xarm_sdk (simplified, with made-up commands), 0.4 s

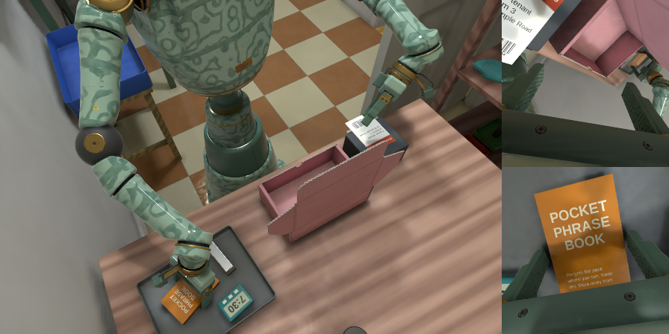R 467 -485 28, 5 -34 -94, -99 -16 1, 94. L 477 147 196, -7 -69 -72, 38 -69 62, 94. Base. Camera 766 -428 930, -45 28 -85, 65 76 -9
right.set_servo_cartesian([467.4, -484.7, 27.6, 179.5, -20.4, -80.7])
right.set_gripper_position(726)
left.set_servo_cartesian([477.0, 147.2, 196.4, 139.6, 17.9, 14.4])
left.set_gripper_position(726)
base.move(0.0, 0.0, 0.0)

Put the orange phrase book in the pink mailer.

right.set_servo_cartesian([466.9, -484.4, 22.6, 179.6, -20.4, -80.7])
left.set_servo_cartesian([477.7, 149.1, 197.0, 138.6, 14.0, 10.6])
base.move(0.1, 0.0, 0.0)
